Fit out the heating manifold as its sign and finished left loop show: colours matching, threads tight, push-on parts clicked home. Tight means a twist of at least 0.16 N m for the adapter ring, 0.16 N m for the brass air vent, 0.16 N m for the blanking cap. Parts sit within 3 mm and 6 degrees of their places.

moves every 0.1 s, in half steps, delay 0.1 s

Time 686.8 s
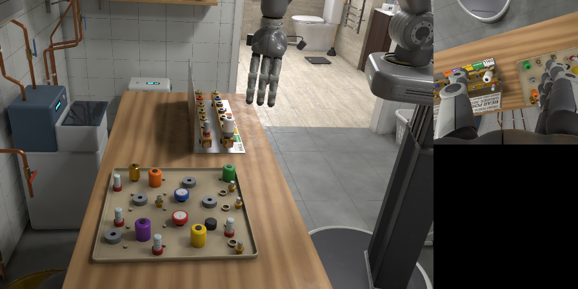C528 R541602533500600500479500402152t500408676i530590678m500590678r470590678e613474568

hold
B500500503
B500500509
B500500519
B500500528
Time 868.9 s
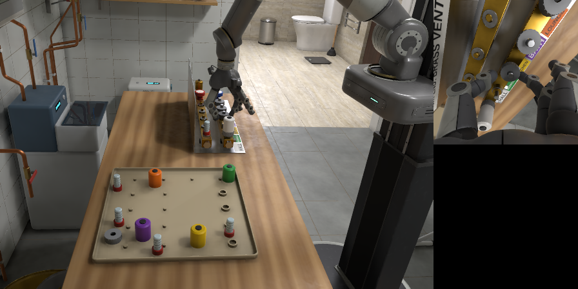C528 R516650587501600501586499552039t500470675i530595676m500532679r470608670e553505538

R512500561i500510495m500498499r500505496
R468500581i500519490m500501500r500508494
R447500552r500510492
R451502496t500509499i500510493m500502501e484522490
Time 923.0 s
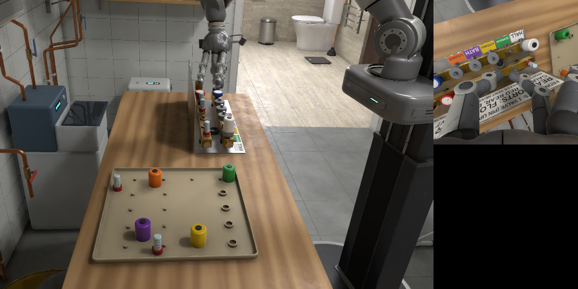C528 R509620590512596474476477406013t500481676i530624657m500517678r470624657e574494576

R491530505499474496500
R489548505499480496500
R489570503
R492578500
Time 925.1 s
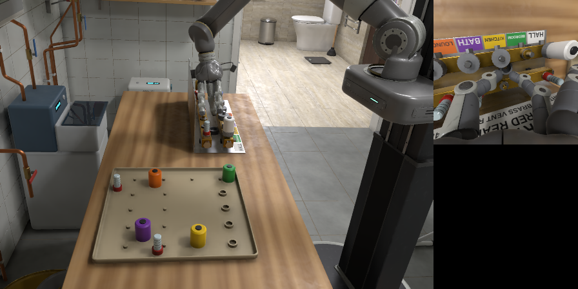C528 R506647591519595475493476403013t500481676i530624657m500517678r470624657e561514583

R500510500
R500512500
R500512500
R500510500
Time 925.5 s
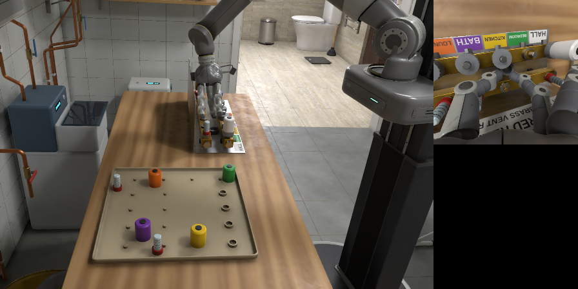C528 R506649591519595475493476403013t500481676i530624657m500517678r470624657e561516583

R500510500
R500510500
R500512500
R500512500
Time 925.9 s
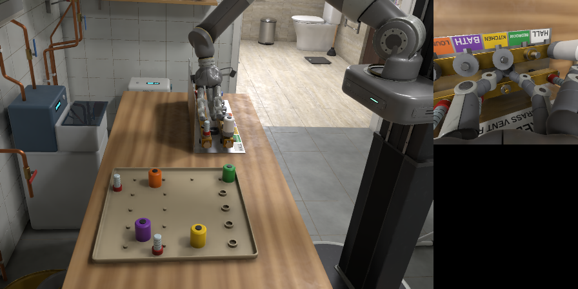C528 R506652591519595475493476403013t500481676i530624657m500517678r470624657e560518583

R500510500
R500510500
R500512500
R500512500
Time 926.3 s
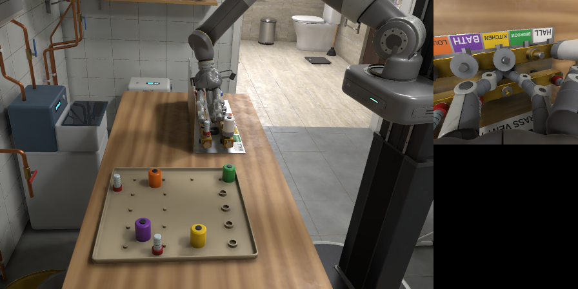C528 R506654591519595475493476403013t500481676i530624657m500517678r470624657e559519584

R500510500
R502510499
R502512499
R500512500
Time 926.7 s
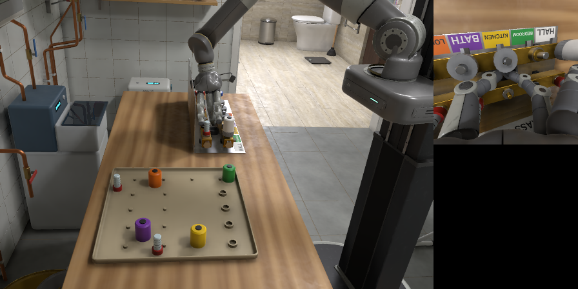C528 R506657591519595475493476403013t500481676i530624657m500517678r470624657e559521584

R500510500
R500510500
R500510500
R500512500
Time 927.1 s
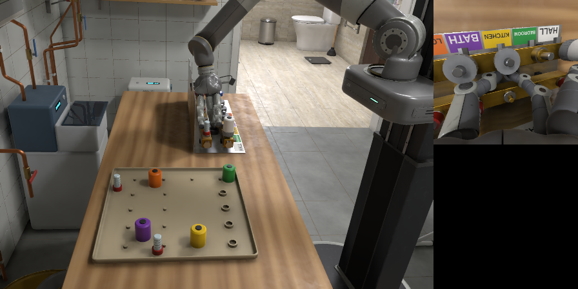C528 R506659591519595475493476403013t500481676i530624657m500517678r470624657e558523585

R500510500
R500508500
R500506500
R500504500
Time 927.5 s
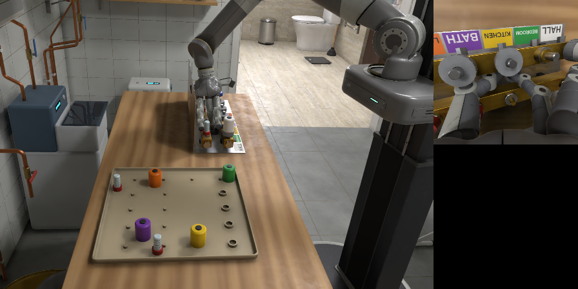C528 R506661591519595475493476403012t500481676i530624657m500517678r470624657e557524585

R499504498
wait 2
R500502500502498501500
R502500501504496501500
R503500503504496501500t500498501
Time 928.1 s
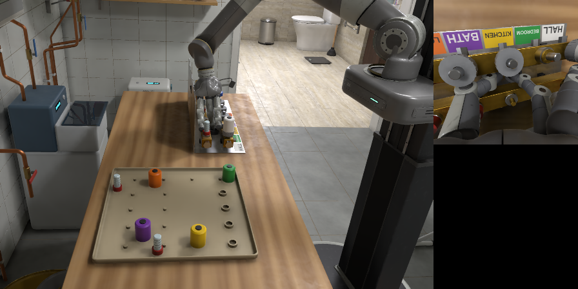C528 R506661591519595477494478403012t500482675i530624657m500517678r470624657e557524585

R503500503504498501500
R503500503502498501500t500499500
Rr500499501
hold
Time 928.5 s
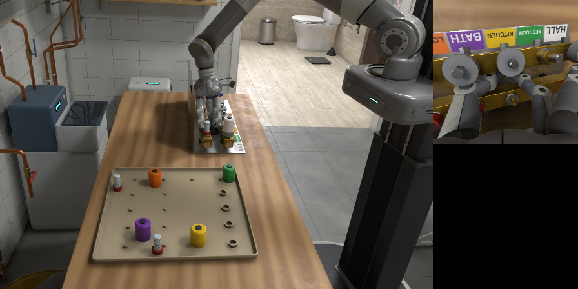C528 R506661592518596479494480402013t500481676i530624657m500517678r470626656e557523584

Rr500498502
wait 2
R502500501r500498502
R503502503
R503502503504498501500
R500502500506500500500r500500499
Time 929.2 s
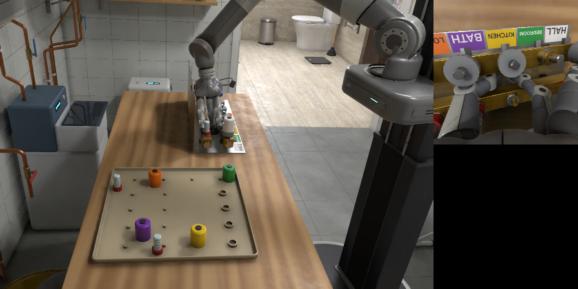C528 R506661592518596479495480402013t500481675i530624657m500517678r470624657e557523584

R499502498r500501499
R500502500502500499500t500499501
R500502500r500499501
Rr500499501
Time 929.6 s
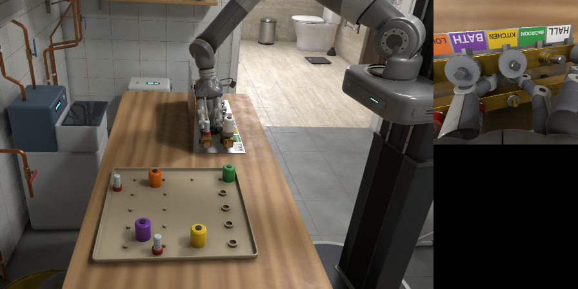C528 R506661593518597482495482402012t500482675i530624657m500517678r470625656e557522583

Rt500503501m500496500
Rt500504500m500495500
Rt500505500m500495500
Rt500505500m500495500
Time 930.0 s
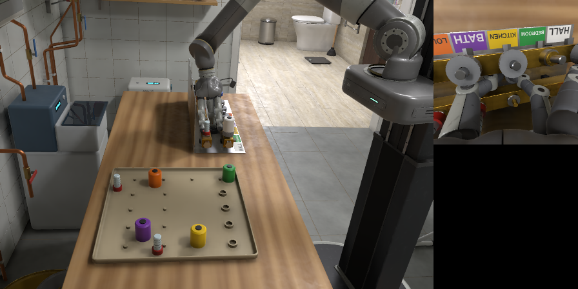C528 R506661593519597482495482402006t500484676i530624657m500514678r470625656e557522583

Rt500505500m500495500r500499501
Rt500501500m500498499
Rt500503498i500498501m500493497r500496504
Rt500506497i500494505m500489495r500493506
Rt500507497i500493506m500488495r500493506
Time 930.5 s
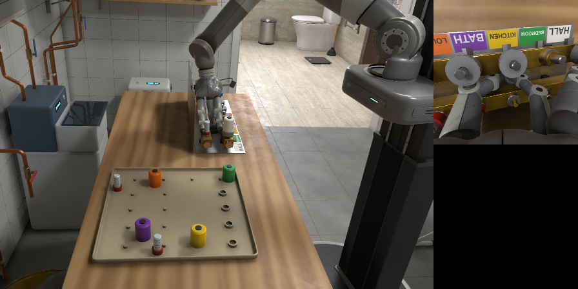C528 R506661593519597482495482402002t500487676i530624658m500512678r470625656e557522583

Rt500508497i500492506m500488495r500492507
Ri500492506
Ri500492506
Ri500492505r500490508
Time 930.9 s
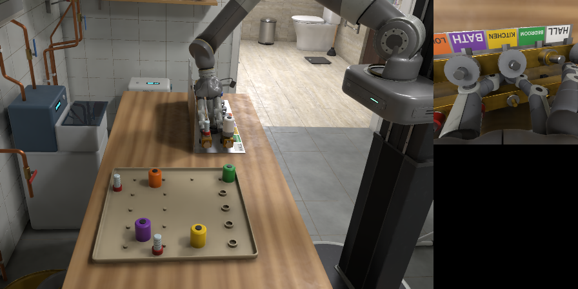C528 R506661593518596481495482402000t500487676i530614665m500510678r470624658e557522583

Ri500492505r500490508
R500500500i500492505
R501498502i500492505r500492506
R501496504
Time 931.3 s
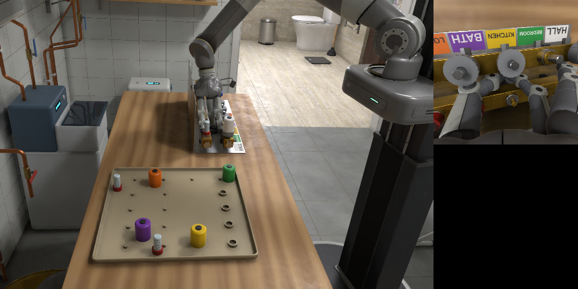C528 R506661592518596480495481402000t500487676i530607670m500510678r470621660e557522583

R501492504r500492506
R500488500
R501484496r500492506
R500480494i500498501r500492505
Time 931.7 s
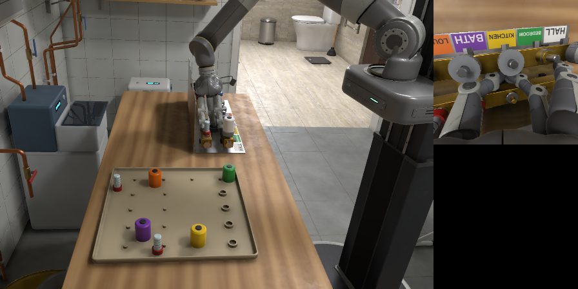C528 R506659593518597481495482402000t500487676i530602674m500510678r470615665e558521582

R501476496r500492505
R501474496r500492505
R501474496i500499500r500492505
R499470496r500493504
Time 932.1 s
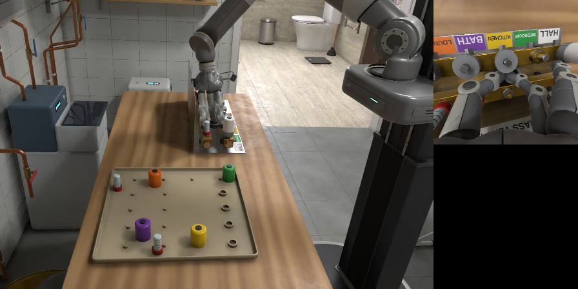C528 R506654591518597482495483402000t500487676i530600675m500510678r470606671e559517581

R499468498i500498500
R502464499i500497501
R502460499i500496502r500498501
R500458500
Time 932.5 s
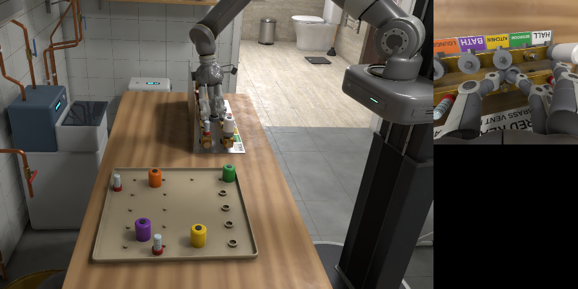C528 R506647591518597482495483402000t500487676i530597675m500510678r470599675e561512579

R500458500
R500462500
R500468500
R500482500
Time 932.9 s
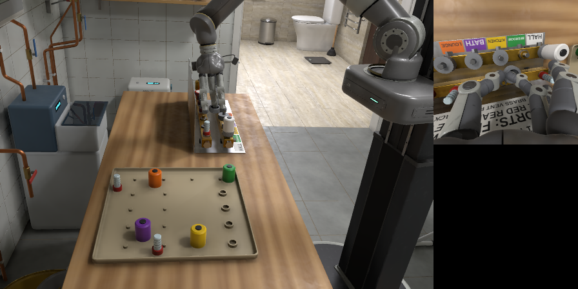C528 R506638591518597482495483402000t500487676i530594677m500510678r470598675e564506578

R500494500
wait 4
R502500499
hold
hold
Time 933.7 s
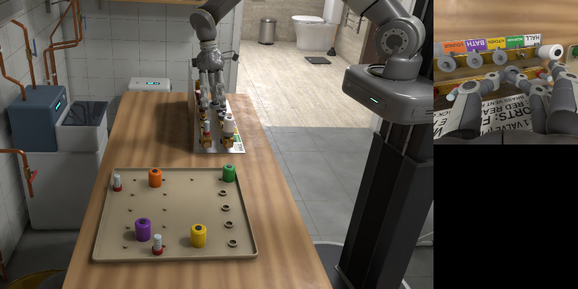C528 R507636591519597482495483402000t500487676i530594677m500510678r470598675e565505577

hold
R501478496
R500456485
R500448458
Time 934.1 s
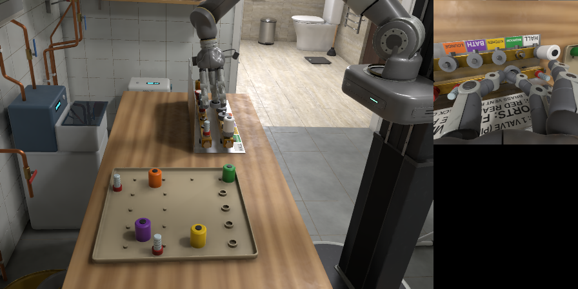C528 R507633590519597482495483402000t500487676i530594677m500510678r470598675e565504577

R502458429
R502474408e505464448
R501488398e501472448
R501498398
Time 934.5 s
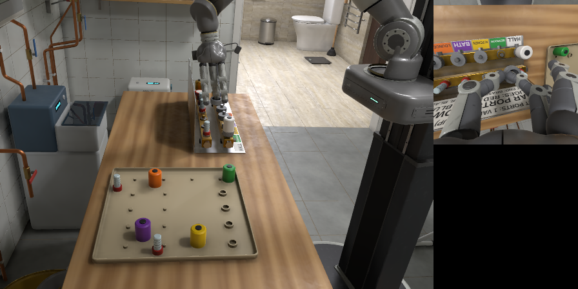C528 R507625574518597482495483402000t500487676i530594677m500510678r470598675e568496569

R501504399
R499510400
R499518398
R497524401
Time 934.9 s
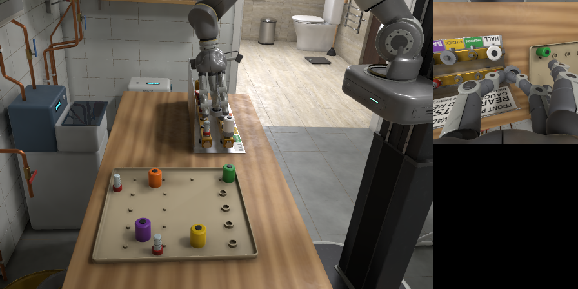C528 R507627551519597482495483402000t500487676i530594677m500510678r470598675e567493559

R496530403
R495536406
R495542407
R494546410
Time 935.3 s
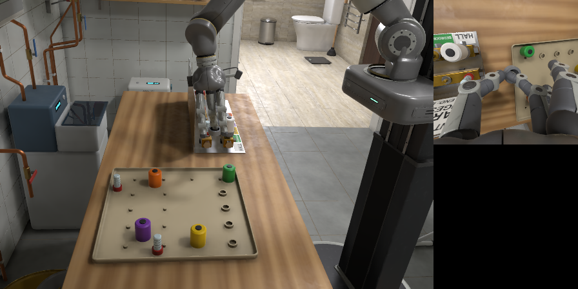C528 R506634530519597482495483402000t500487676i530594677m500511678r470598675e562495551

R493550412
R493554414
R495558420
R495562435
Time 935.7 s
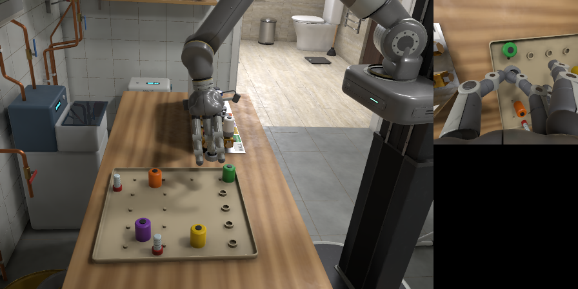C528 R505645511519597482495483402000t500487676i530594677m500511678r470598675e555502542

R496560451
R498552473
R499540490
R499528498
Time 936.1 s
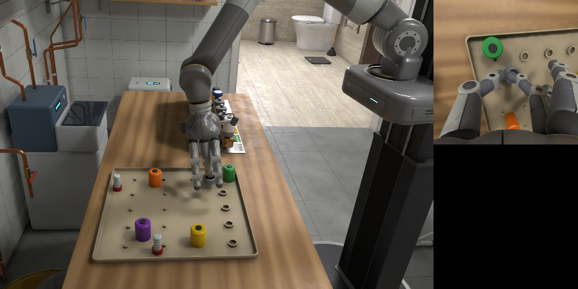C528 R504658502519597483495483402000t500487676i530594677m500511678r470598675e548512536

R500518500
R498510501
R501506502
hold
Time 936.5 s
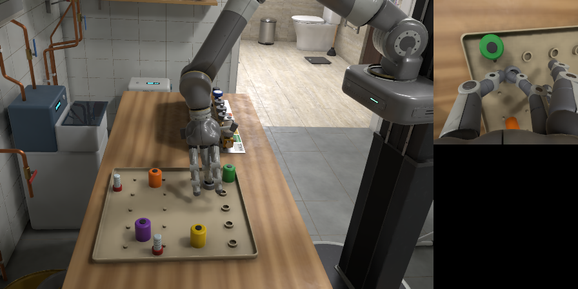C528 R504662502519597482495483402000t500487676i530594677m500510678r470598675e546515536

R500500500
hold
hold
Rt500505498m500491497r500499500
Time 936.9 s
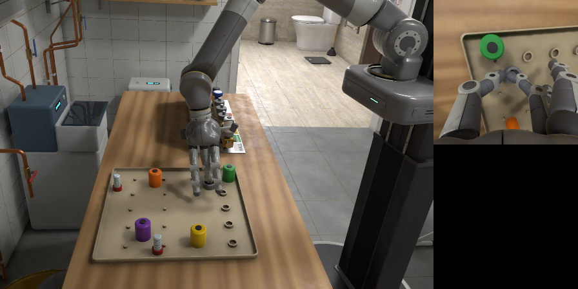C528 R504662502519597482495483402000t500487676i530594677m500510678r470598675e546515536

Rt500502499m500497499
Rt500499500m500501500r500501500
Rt500498500m500502500r500501500
Rt500497500m500503500
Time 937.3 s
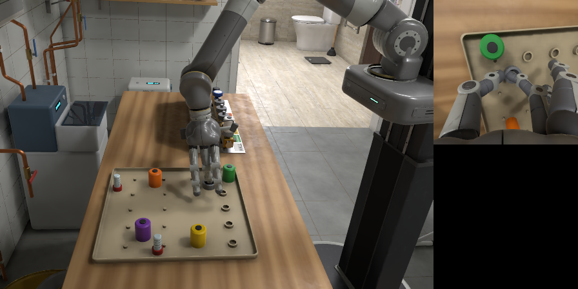C528 R504662502519597482495483402003t500486676i530594677m500512679r470598675e546515536

Rt500496500m500504500
Ri500504498r500503498
Rt500497500i500517491r500514492
Ri500517491r500515491
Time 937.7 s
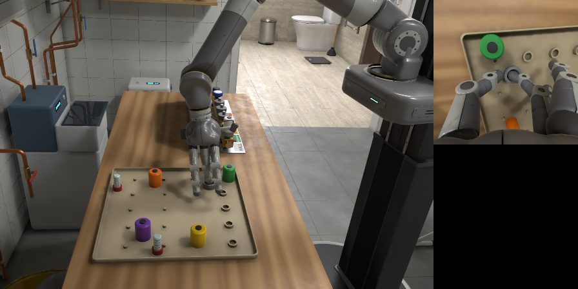C528 R504662502519597482495483402010t500483676i530597676m500516678r470600674e546515536

Ri500513492r500511493
hold
Rt500499500
R500498500r500501499
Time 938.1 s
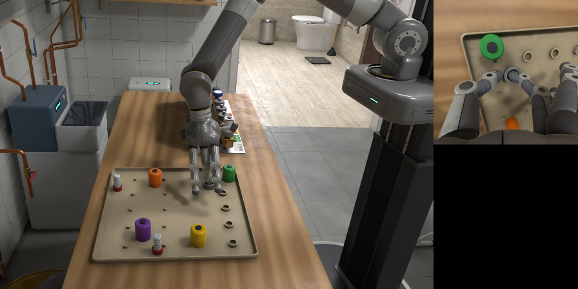C528 R504662502519597482495483402011t500482676i530612667m500516679r470613666e546515536

R500496500t500498500
R500494500t500499500i500504497r500504497
R500490500i500507494r500507494
R500482500i500509493r500508493
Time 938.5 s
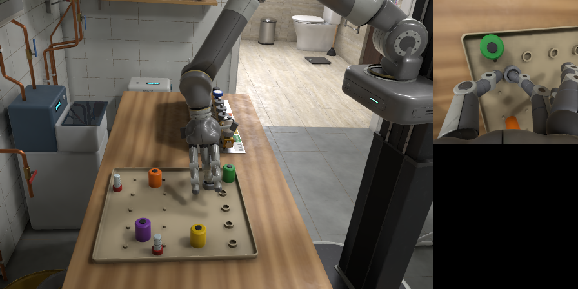C528 R504661502519597482495483402013t500481676i530615665m500516679r470616664e546515536

R500470500i500507494r500507494
R500462500i500505496
R502458499
R502458499r500501499
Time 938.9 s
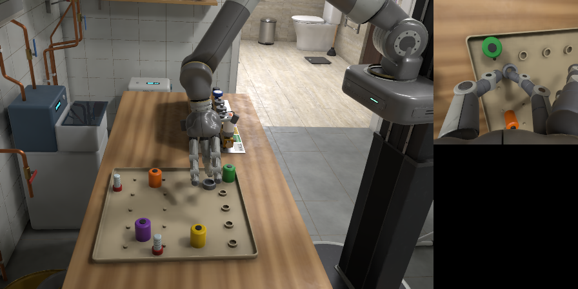C528 R504654502518597482495483402013t500481676i530623658m500516679r470624658e549511536

R500474500
R500492500
hold
hold
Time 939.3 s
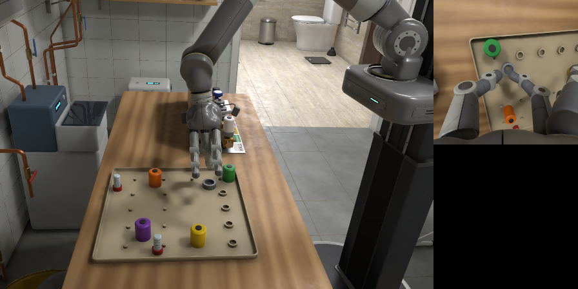C528 R504649502518597482495483402013t500481676i530624657m500516679r470624657e551507537

R501496496502486508500t500497500m500504499
R502494493505474515500t500488500m500513499
R504492493503470518500t500483500m500518500
R503492495501470518500
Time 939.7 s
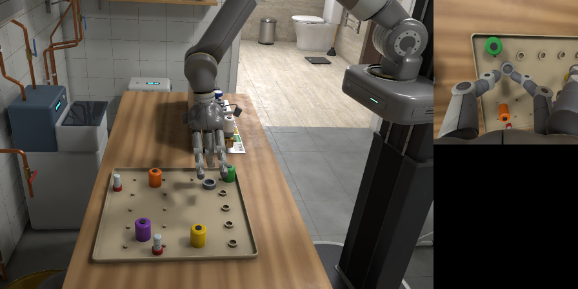C528 R504649501513598486509485402026t500474676i530624657m500524678r470624657e553505535

R501492496501470516500
R502494493501470516500
R504494493499470517500
R502494493497470518500
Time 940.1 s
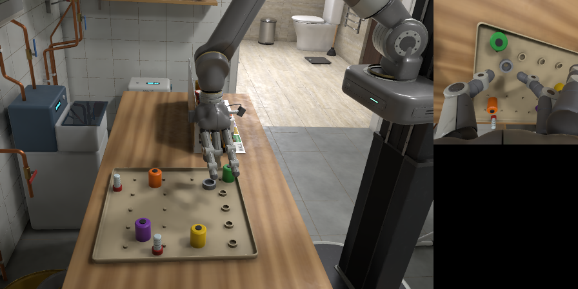C528 R505647499504599488533488406048t500464676i530624657m500534678r470624657e556501534

R501496496497472518500
R501498496495472518500
R502500493494470516500
R503504495494470516500
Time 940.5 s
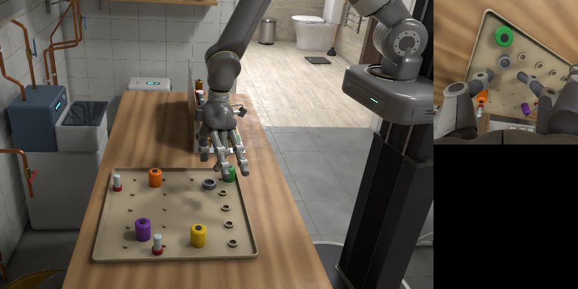C528 R505646498493599485555491417048t500463676i530624657m500535678r470624657e558497537

R501506498492472515500
R502508501490472516500
R502510501490472516500
R502510501489472514500
